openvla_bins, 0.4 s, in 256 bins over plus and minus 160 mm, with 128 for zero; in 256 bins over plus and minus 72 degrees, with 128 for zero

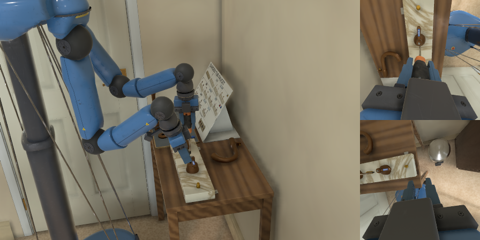R 22 127 1363, 35 74 58, 18 55 -81, 26. L 33 21 1576, 8 89 45, -100 4 9, 33. Base. Camera 1009, -6 -88 -47

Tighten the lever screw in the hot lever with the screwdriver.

103 141 87 120 176 148 70 125 127 131 122 58 93 1 128 128 128
